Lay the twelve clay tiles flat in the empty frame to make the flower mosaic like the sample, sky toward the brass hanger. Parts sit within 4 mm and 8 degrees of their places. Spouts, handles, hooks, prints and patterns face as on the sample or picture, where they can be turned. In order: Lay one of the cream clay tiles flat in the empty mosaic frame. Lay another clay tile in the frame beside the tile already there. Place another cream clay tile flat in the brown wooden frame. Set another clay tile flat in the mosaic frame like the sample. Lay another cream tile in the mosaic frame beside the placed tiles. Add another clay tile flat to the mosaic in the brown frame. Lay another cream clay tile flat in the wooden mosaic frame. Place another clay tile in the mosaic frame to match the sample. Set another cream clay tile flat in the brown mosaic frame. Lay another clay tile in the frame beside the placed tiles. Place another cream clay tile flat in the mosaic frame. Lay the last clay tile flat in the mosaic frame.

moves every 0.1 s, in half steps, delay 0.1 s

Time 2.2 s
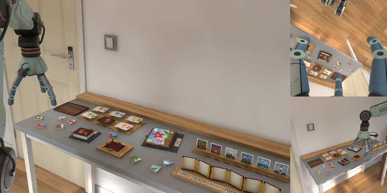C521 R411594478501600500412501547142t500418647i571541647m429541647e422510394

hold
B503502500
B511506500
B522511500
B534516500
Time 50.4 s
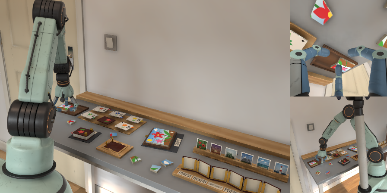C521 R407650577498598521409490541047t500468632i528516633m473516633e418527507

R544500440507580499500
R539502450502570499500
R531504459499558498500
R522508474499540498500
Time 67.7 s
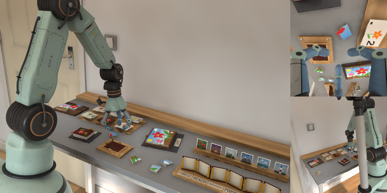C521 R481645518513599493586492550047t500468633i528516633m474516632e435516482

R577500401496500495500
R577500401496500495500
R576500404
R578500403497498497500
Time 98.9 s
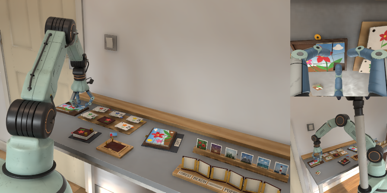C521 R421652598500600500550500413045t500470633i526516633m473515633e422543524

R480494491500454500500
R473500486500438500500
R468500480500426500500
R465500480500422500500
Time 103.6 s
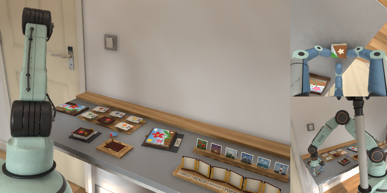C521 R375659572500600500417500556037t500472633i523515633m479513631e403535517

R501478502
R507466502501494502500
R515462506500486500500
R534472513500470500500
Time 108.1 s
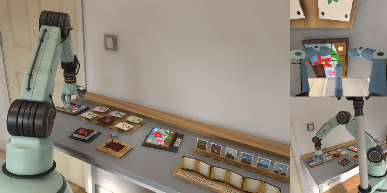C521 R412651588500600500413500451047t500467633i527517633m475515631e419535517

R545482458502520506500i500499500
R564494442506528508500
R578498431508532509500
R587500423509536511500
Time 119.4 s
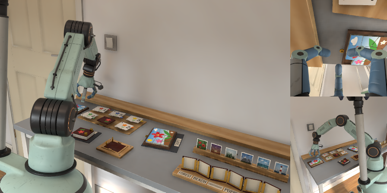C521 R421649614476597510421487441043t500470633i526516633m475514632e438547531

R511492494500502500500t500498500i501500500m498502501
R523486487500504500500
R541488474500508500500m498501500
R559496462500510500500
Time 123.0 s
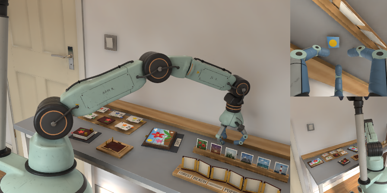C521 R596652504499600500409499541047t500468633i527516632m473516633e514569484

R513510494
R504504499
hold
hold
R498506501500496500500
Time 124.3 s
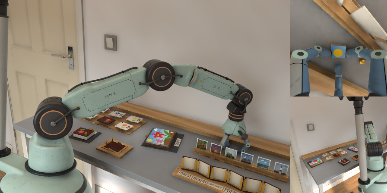C521 R597659503500600500407500538040t500471632i524514632m476514632e516573484

Rt500505500i496498500m504498500
Rt500505500i495497500m504498500
Rt500499499i499499499m501499499
Rt500501499i497497498m502499499
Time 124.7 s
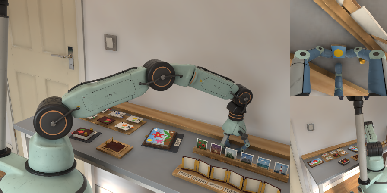C521 R597659503500600500407500538034t500475633i522514633m479512633e516572484

hold
Rt500503499m502499499
Rm502499499
hold
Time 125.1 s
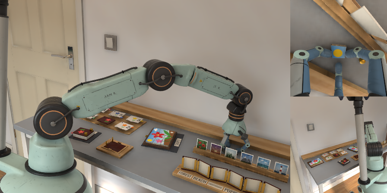C521 R597659503500600500407500538033t500474633i521513633m481511632e516573484

hold
R500486500
R498472501
R489456506500498500500
R477448513
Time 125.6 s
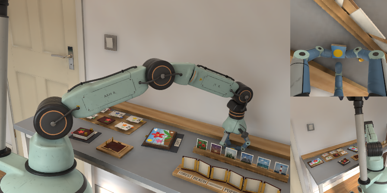C521 R597656504500600500407500538032t500474633i521513633m482511631e515571484

R456458526500494500500
R432478537500490500500
R413492548498488501500
R398496558498486501500i498496499
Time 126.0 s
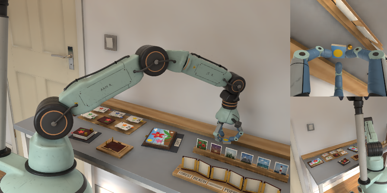C521 R586647510501600500405500533032t500474633i521513633m482511631e505554489

R390500562500486500500
R387500561501486502500
R387500561500484503500
R390500559498484501500
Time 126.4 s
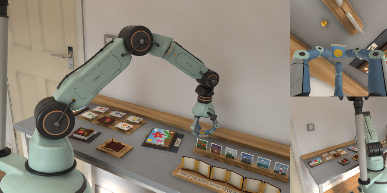C521 R562647523501600500403500522032t500474633i522513633m482511631e490541495

R389500560500484500500
R392498560501486502500
R390500562500486503500
R389500560500486503500
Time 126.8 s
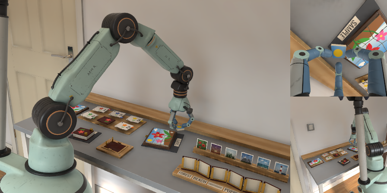C521 R538647537501600500401501511032t500474633i522513633m482511631e477533499

R392500560501486502500
R390500562501484502500
R389500560500484503500
R390500559498486501500
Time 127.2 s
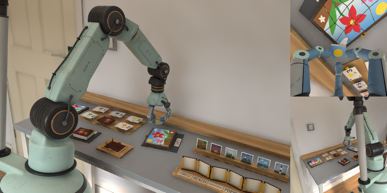C521 R517647548501600500400501501032t500474633i522513633m482511631e468529501

R390500562500486500500
R389500563501484502500
R392500560501484502500
R389500560500484503500
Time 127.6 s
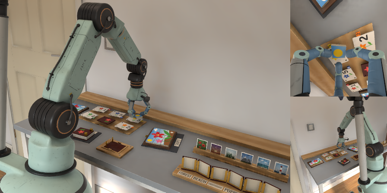C521 R493647562501600500401501489032t500474633i522513633m482511631e459528505

R389500560500486503500
R390500562501486502500
R392500560501486502500
R390500562501484502500
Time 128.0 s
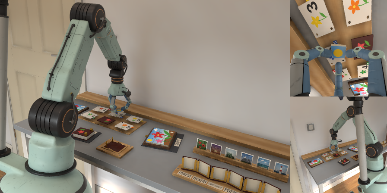C521 R466647577501600500403501477032t500474633i522513633m482511631e449530512

R390500562501484502500
R392500560501486502500
R390500559500486503500
R389500560500484503500
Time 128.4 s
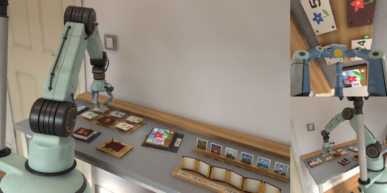C521 R445647588501600500406501467032t500474633i522513633m482511631e442533518

R390500562501484502500
R392500560501486502500
R392500560501486502500
R395502558500486500500
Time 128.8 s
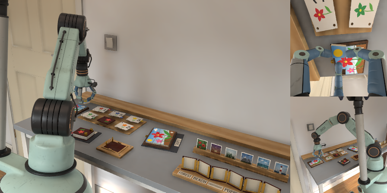C521 R421647602500600500410500457032t500474633i522513633m482511631e432541527

R407504551500486500500
R423508542501488502500
R447512530
R470516520501496502500
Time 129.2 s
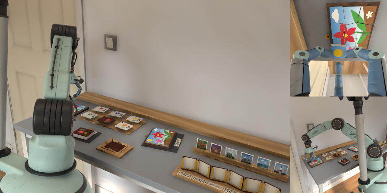C521 R401648613501600499415500448032t500474633i522513633m482511631e421553535

R486512509
hold
R500500500
hold
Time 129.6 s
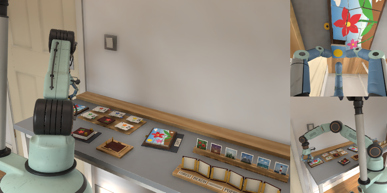C521 R397650615500600500416500446032t500474633i522513633m482511631e419557537

R500502500
R503514500500504500500
R503526500500508500500
R501526502
R501516502
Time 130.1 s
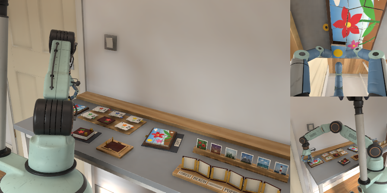C521 R397654615500600500414500449032t500474633i522513633m482511631e419558538

R500508497
hold
R499500496
R499500496
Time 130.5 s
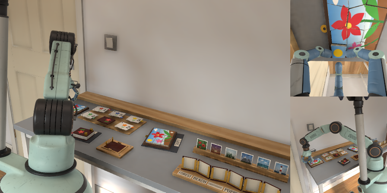C521 R397655615500600500414500449032t500474633i522513633m482511631e419558538

R500504497
R500506500t500502499i498497498
Rt500501500i499499500
Rt500499500i501501500m499501500
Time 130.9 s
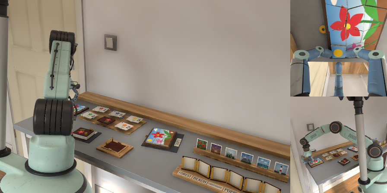C521 R397656615500600500414500449032t500474633i522513633m482511631e419558538

Rt500496500i503502500m497502500
Rt500495500i504502500m496502500
Rt500497500m495503501
Rm496502501
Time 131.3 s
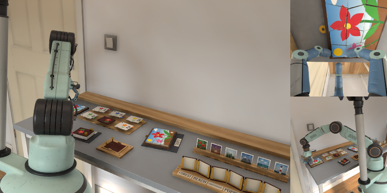C521 R397656615500600500414500449038t500471633i524515633m480512631e419558538

hold
hold
hold
R500492500
R500478500t500497502i506503505m493504506
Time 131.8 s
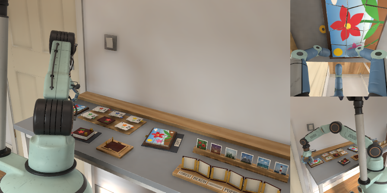C521 R397656615500600500414500449043t500470633i526515633m476514632e419558538

R502456496t500492509i515508513m484509514
R507434489t500483513
R514420476i510506507m490506508
R519412464i503502502
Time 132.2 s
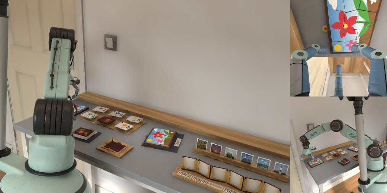C521 R398645613500600500414500449073t500457644i540523645m461523645e420550533

R526416456t500496501
R528426452t500499499
R524446460
R516464472
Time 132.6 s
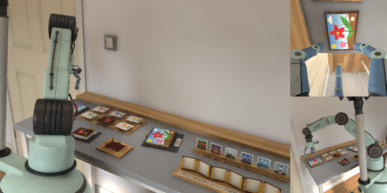C521 R403628604500600501414500449080t500452646i541524646m459524647e425537523

R509484485
hold
R500500500
hold
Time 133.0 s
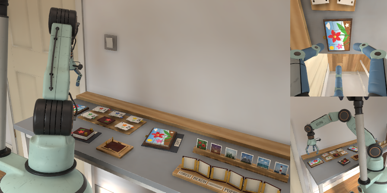C521 R405625601500600500414500449080t500452646i541524646m459524647e426535521

hold
hold
hold
hold
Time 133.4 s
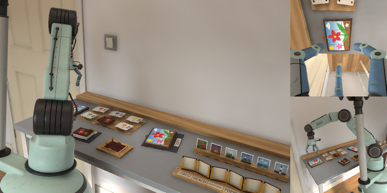C521 R405625601500600500414500449080t500452646i541524646m459524647e426535521

hold
hold
hold
hold
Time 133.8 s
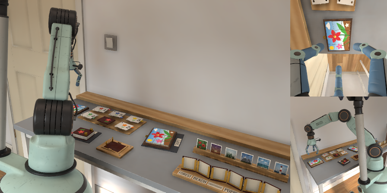C521 R405625601500600500414500449080t500452646i541524646m459524647e426535521

done
